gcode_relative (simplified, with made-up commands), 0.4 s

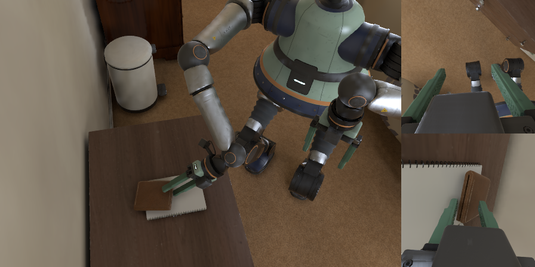R 587 -168 43, 55 -56 -62, 44 -44 78, 36. L 389 165 267, 0 0 -100, 0 -100 0, 80. Camera 955 183 1001, -50 -33 -80, -56 83 0

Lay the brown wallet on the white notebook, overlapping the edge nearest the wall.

T1 G91 G1 X-19.6 Y20.6 Z21.6 A2.2 B2.0 C0.3 S39.2
